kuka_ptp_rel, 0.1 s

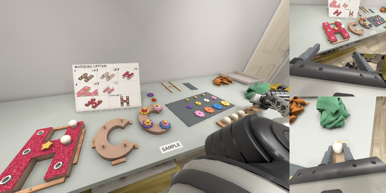R joints 111 123 -105 42 -114 34 19, -46 -929 39, 1 -78 -63, -100 -1 0, 31. L joints 5 58 40 117 -67 97 -30, 348 326 221, 41 -72 -56, -87 -50 0, 110. Torso joints 289. Base. Head -44 32. Camera 104 -63 405, 61 -59 -52, -70 -72 0

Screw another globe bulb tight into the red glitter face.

R: PTP_REL {A1 -1.85, A2 0.29, A3 1.63, A4 1.45, A5 0.24, A6 1.31, A7 0.00}
R: GRIP(29.1)
